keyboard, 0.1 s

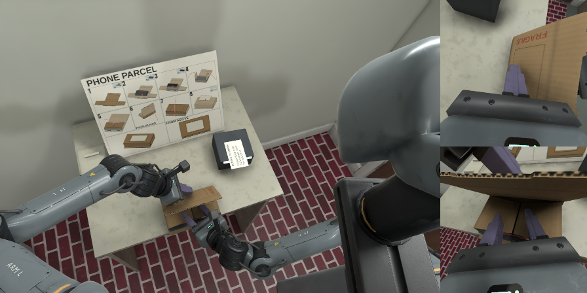R -9 978 260, -55 49 67, 78 0 63, 46. L -28 944 314, 52 84 16, 32 -2 -95, 0. Base. Camera 1826, 7 89 45, 100 -8 0

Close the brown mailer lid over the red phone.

L> f2 s1 i2
